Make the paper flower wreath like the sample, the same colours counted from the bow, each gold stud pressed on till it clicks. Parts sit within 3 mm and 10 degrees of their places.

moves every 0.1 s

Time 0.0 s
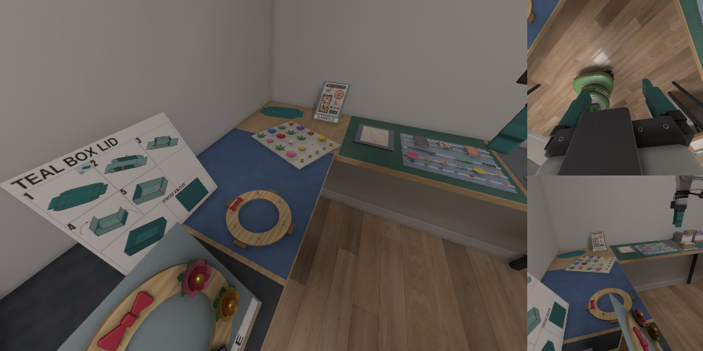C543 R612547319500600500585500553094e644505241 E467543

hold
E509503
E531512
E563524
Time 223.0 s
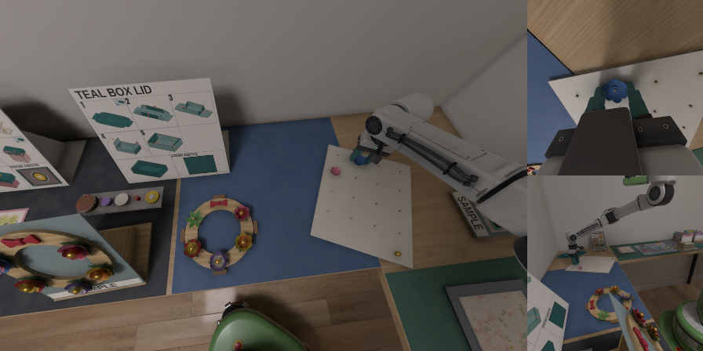C566 R589646327500600500594500466041e595558246 E529566

hold
R500500500500500500497
R500500500500500500496
hold
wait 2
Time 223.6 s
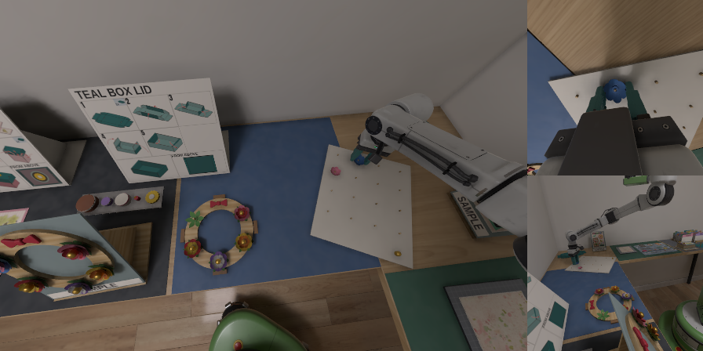C566 R589646327500600500594500466038e595558246 E529566

R500496500
R499492500500499500497
R497485499500499500496
R492480497500498500509
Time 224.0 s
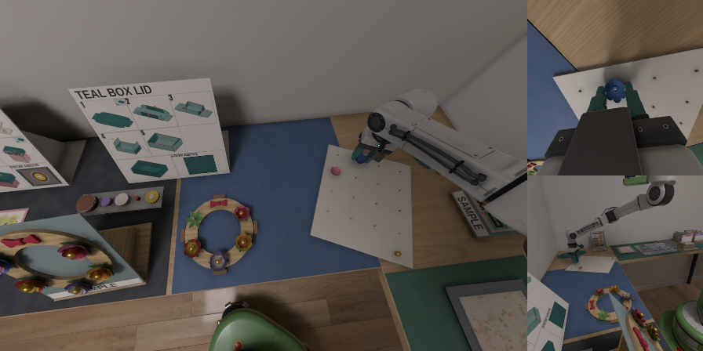C566 R589641327500600500595500467036e597557245 E529566

R480479492500497500497
R466483487500496500500
R455489483499496500500e505494496
R449493481499496500500e502496499
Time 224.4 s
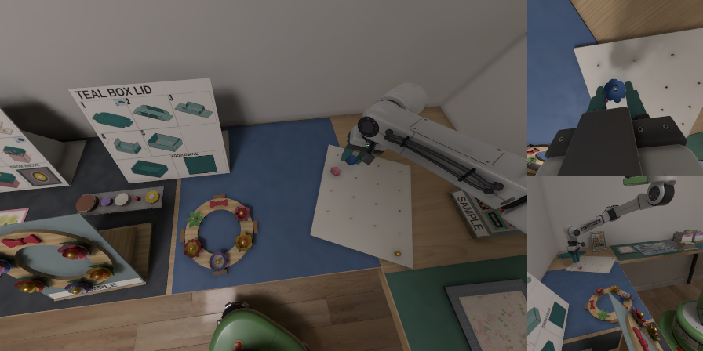C566 R573635321500600500596500473036e600554243 E529566

R446497480500496500500e499500501
R446499479500496500500e496504503
R446499480500496500500e493505506
R447500480499496501500e490506509
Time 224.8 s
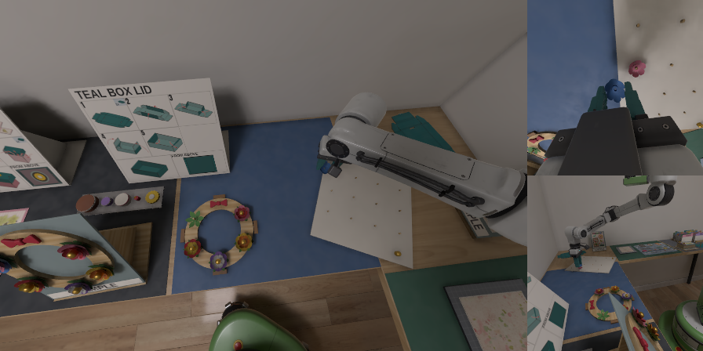C566 R550634313501600500598500479034e598555244 E529566

R447500479499496501500e488507510
R446500479500496500500e485506513
R446500479500495500500
R447500480500495500500
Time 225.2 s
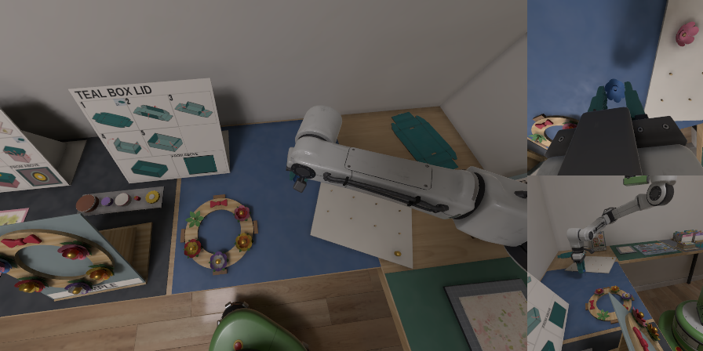C566 R527635305500600500599500485034e592557249 E529566

R447500480500496500500
R446500480500496501500e474508518
R446500480500496501500
R447500480500496500500
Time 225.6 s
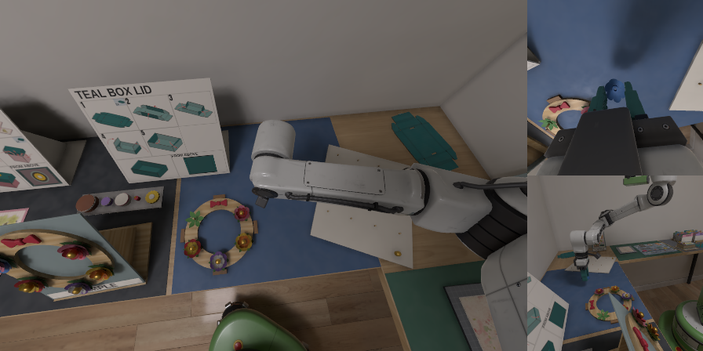C566 R504635296500600500600500491034e582561257 E529566

R447499479500496500500
R447499480500496500500e462506518
R446500480500495500500e460506517
R446500480500495501500e457506516
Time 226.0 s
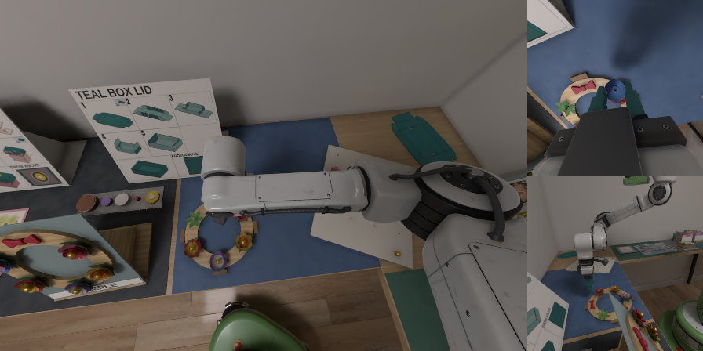C566 R481635288500600500600500498034e566565265 E529566

R447500480500496501500e455505514
R448500480500496500500
R449501481500496500500
R453503482500496501500
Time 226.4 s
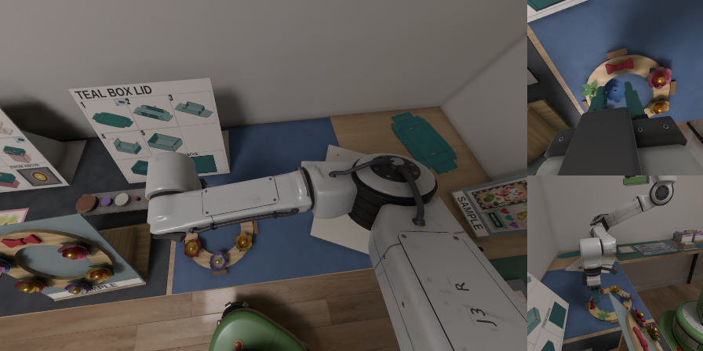C566 R459635280500600500600500503034e546567270 E529566

R461504485500496501500
R470505489500496500500e471501502
R482507493500497500500e481500501
R491508496500498500500
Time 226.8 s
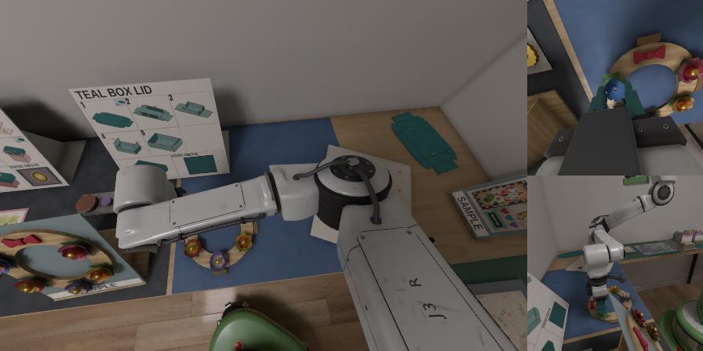C566 R448638276500600500600500508034e533568271 E529566

R497507498
R499504500500499500500
R500502500
hold
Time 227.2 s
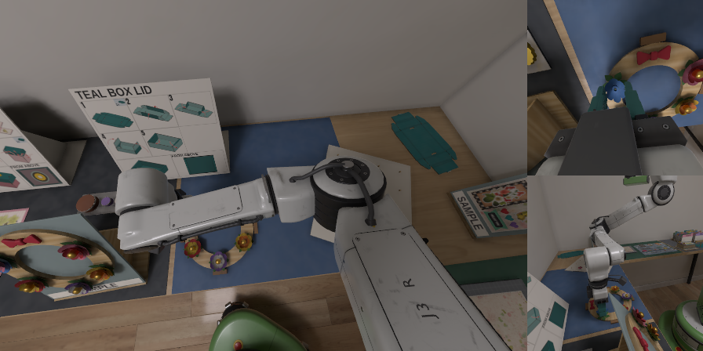C566 R448640276500600500600500509034e532569270 E529566

hold
R500499500
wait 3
R500500500
R500501500
R500502500
R500502500
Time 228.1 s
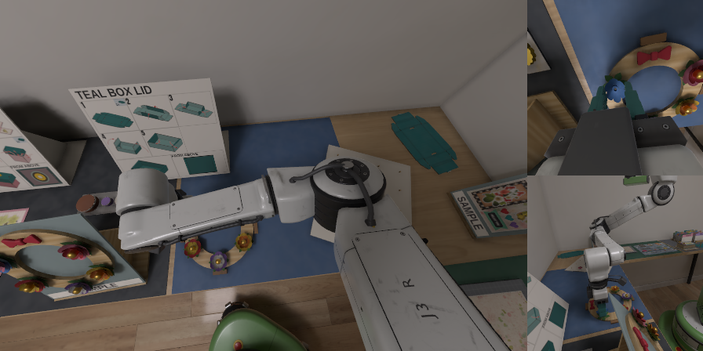C566 R448640276500600500600500509034e532570270 E529566

R500503500
R500504500
R500507500
R500509500
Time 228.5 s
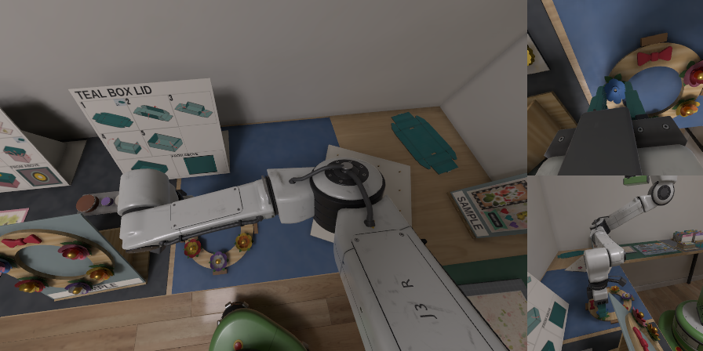C566 R448641276500600500600500510036e532570270 E529566

R500510500
R500507500
R500502500500500500497
hold
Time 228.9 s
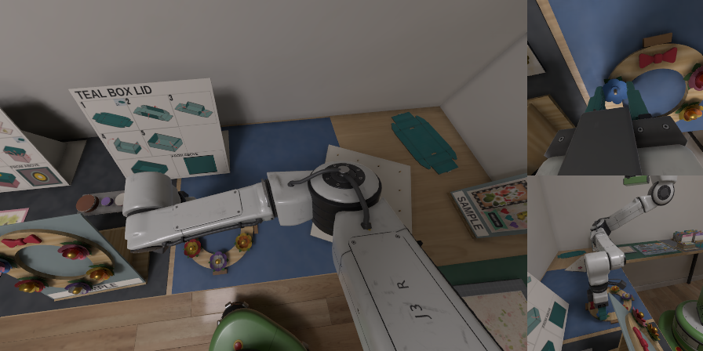C566 R448644276500600500600500510041e532572269 E529566

R500499500500500500497
hold
hold
R500500500500500500497
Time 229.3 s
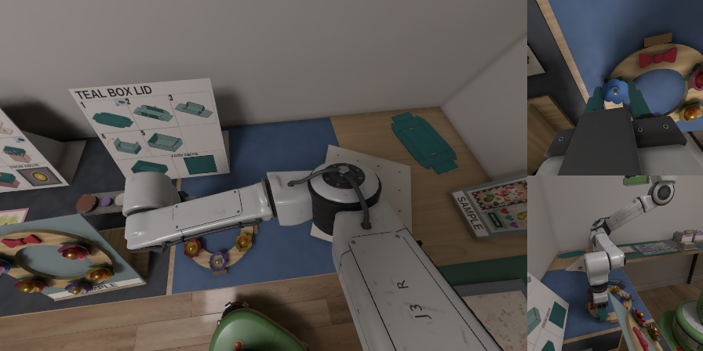C566 R448644276500600500600500510045e532572269 E529566

hold
hold
R500500500501500500510
R500500500501500500509
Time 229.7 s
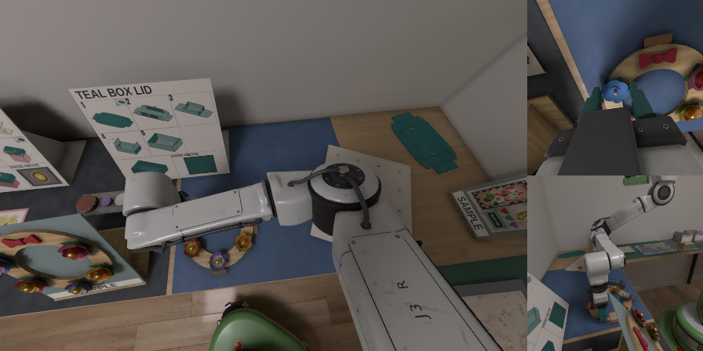C566 R448644276500600500600500510055e532572269 E529566

hold
hold
hold
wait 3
R501492500500499500497
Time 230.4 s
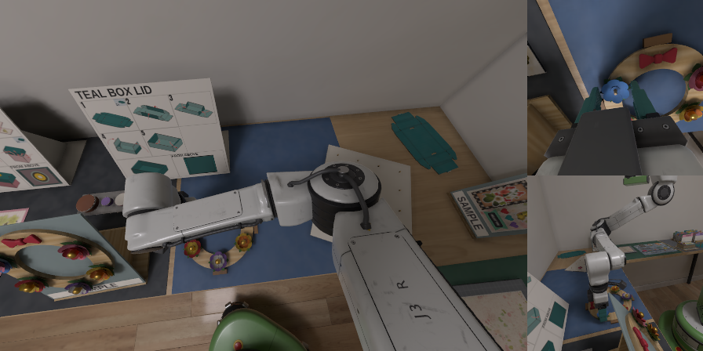C566 R448644276500600500600500510053e532572269 E529566

R504485501500498500500
R516484505500497500497e517489505
R528487509499495500500e529488504
R540491514499495500497e539489501
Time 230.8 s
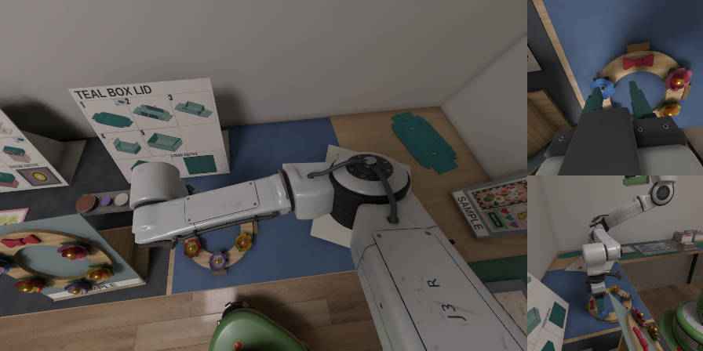C566 R456637279500600500599500515047e539568271 E529566

R547495516500495500500e545491497
R552497518500494500497e548490494
R554499519500494500500e548490491
R554499519500495500500e545489489
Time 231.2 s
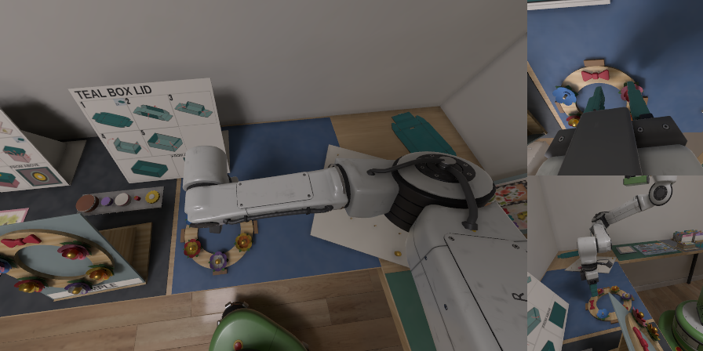C566 R478637286500600500597500523043e559563268 E529566

R554500518500495500500e544489486
R555499519500494500500e541488485
R555500519500494500500e539488484
R554500519500495499497e535487484
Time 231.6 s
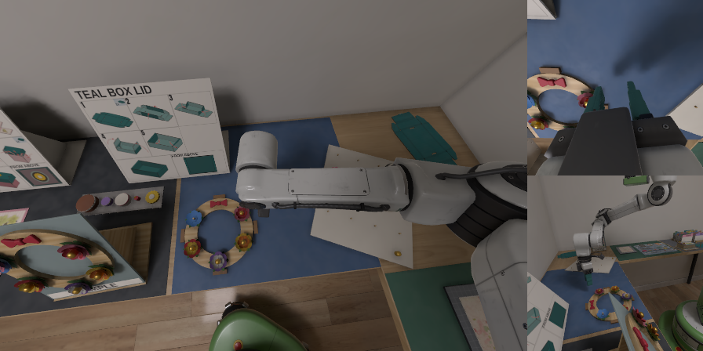C566 R502636294499600500595500531043e577558261 E529566

R554500519500495499497e532487483
R555499519500495500497e530487482
R555499518500495500500e528487482
R554499518500494500500e525488483
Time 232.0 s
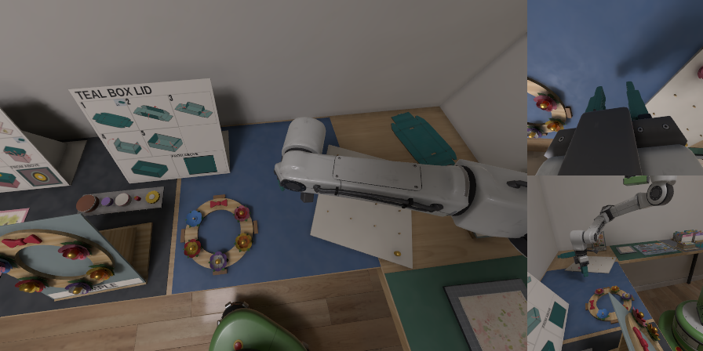C566 R525637302500600500592500539040e590553253 E529566

R554500519500494500500e521490484
R554500519500495500500e519488485
R554500519500495499500
R551501518500495499500
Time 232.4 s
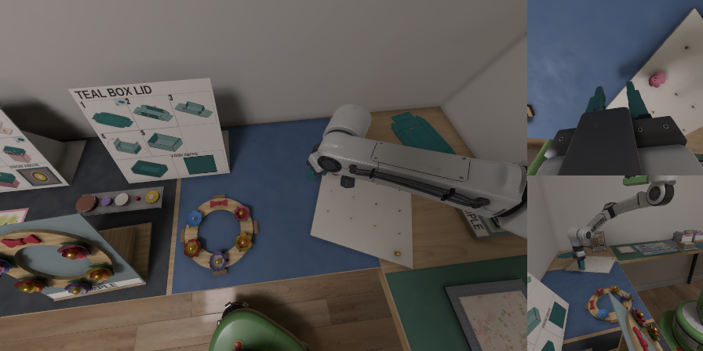C566 R548637309500600500589500546040e598548247 E529566

R547502517500494500500
R539504513500494500500
R531505510501495500500
R520506507501496500500
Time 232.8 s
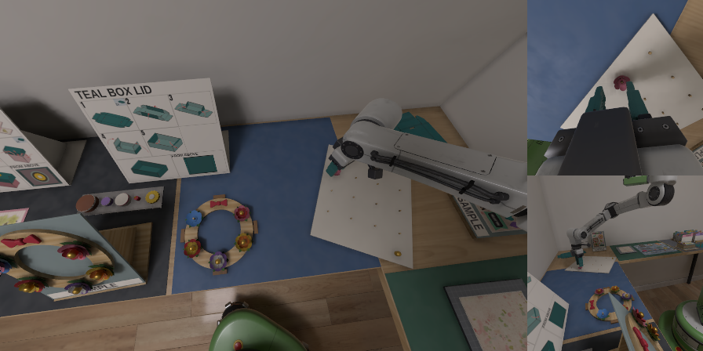C566 R564639314500600500585500553040e601548243 E529566

R511507504500497500500e499500501
R504506502
R501504500
R500502499
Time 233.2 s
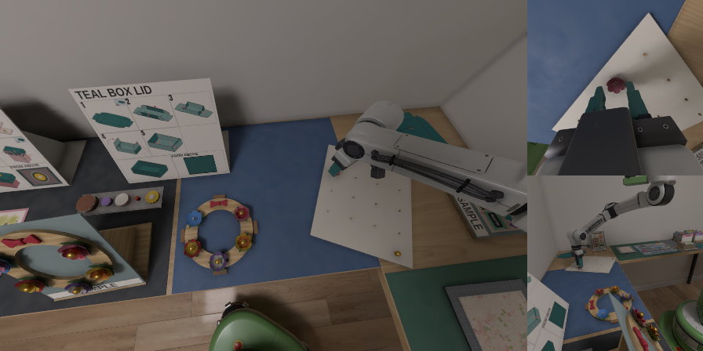C566 R566641315500600500584500555040e601549244 E529566

hold
hold
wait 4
R500506501
R500511501
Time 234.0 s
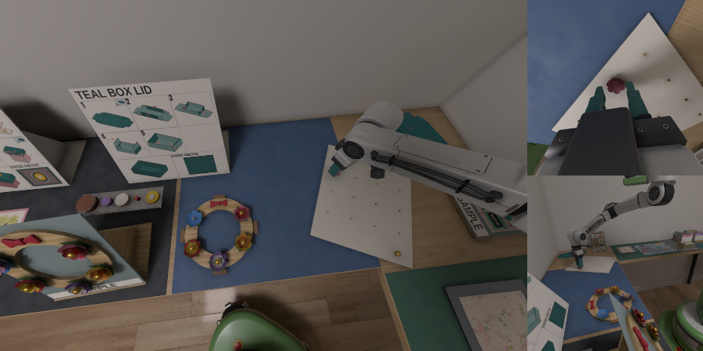C566 R566642315500600500584500554040e600549244 E529566

R500511501
R500506501
R500502500
hold
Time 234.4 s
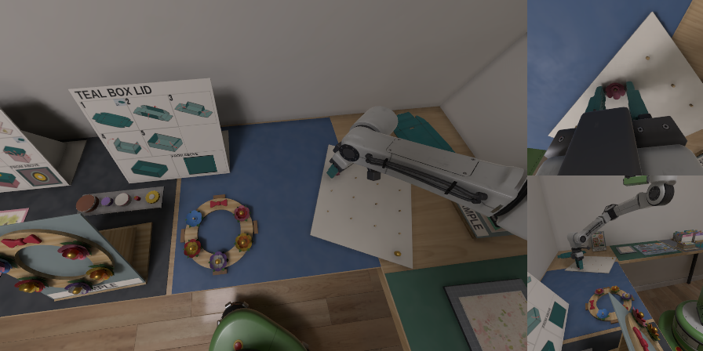C566 R566645315500600500584500554040e599552244 E529566

R500499500500500500497
R500500500500500500496
hold
hold
R500499500500500500497
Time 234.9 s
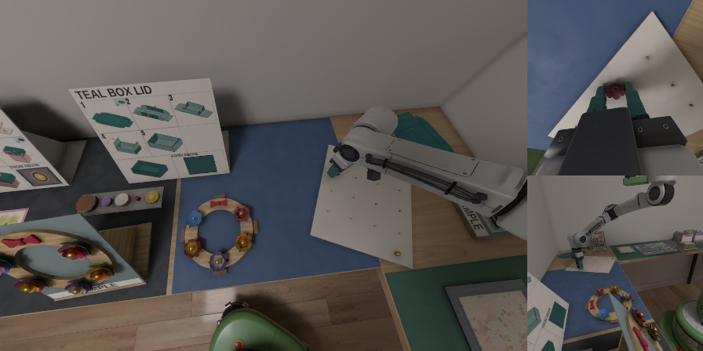C566 R566645316500600500584500555036e599552244 E529566

hold
R500499500500500500497
hold
hold
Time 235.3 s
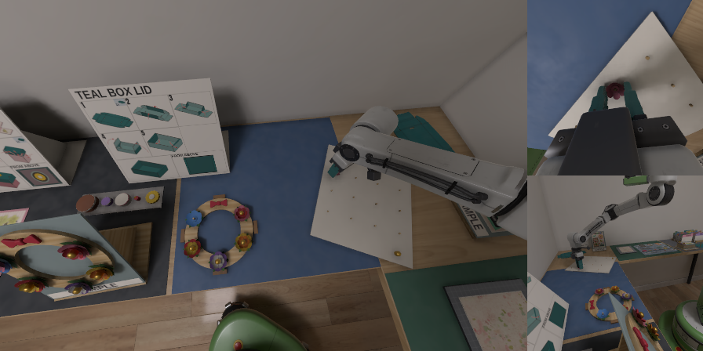C566 R566645316500600500584500555031e599552244 E529566

hold
R500500500500500500497
R500500500500500500496
hold
hold
